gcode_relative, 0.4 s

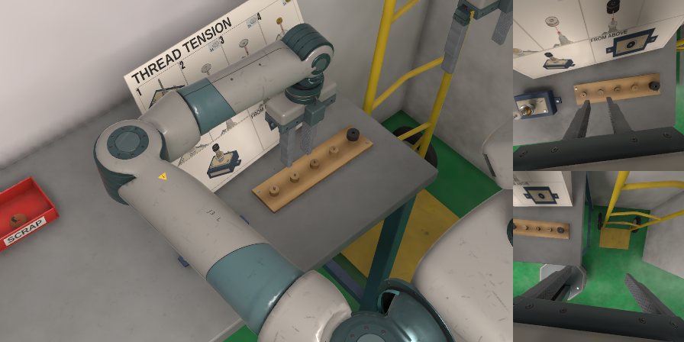R 438 -381 239, 0 0 -100, 0 -100 0, 128. L 521 -26 101, 0 1 -100, 7 -100 -1, 39. Base. Camera -94 526 1097, 49 -37 -79, -59 -81 1

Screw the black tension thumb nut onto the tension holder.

T2 G91 G1 X8.6 Y-89.9 Z-13.0
